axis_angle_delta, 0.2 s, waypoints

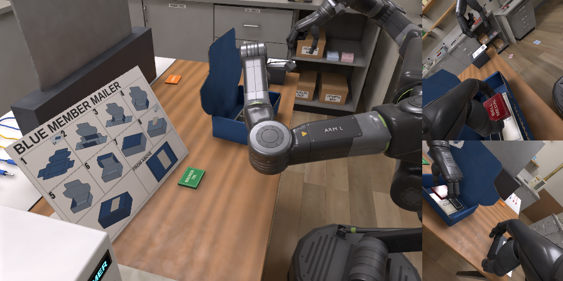R 430 -219 193, 0 0 -100, 94 34 0, 49, tips 15 14 124, 23 79 125, 6 79 125, -10 40 66, -21 39 59. L 472 52 101, 0 0 -100, -20 98 0, 53, tips 15 -12 125, 24 -80 125, 7 -80 125, -10 -42 56, -22 -42 51. Base. Camera 142 959 637, 40 -70 -59, -87 -49 0

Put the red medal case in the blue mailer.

right position: 0.0 0.0 0.0; rotation: -0.98 -0.13 0.11 0.1; gripper: 4.9; thumb: 0.0 0.0 0.0; index: 0.0 0.0 0.0; ring: 0.0 0.0 0.0; little: 0.0 0.0 0.0
left position: 0.1 0.0 -3.7; rotation: 0.02 0.03 -1.00 2.5; gripper: 3.8; thumb: 0.1 -1.4 -0.1; index: -0.1 0.7 0.0; middle: 0.0 0.7 -0.1; ring: 0.0 0.0 0.0; little: 0.0 0.0 0.0
base: 0.0 0.0 0.0
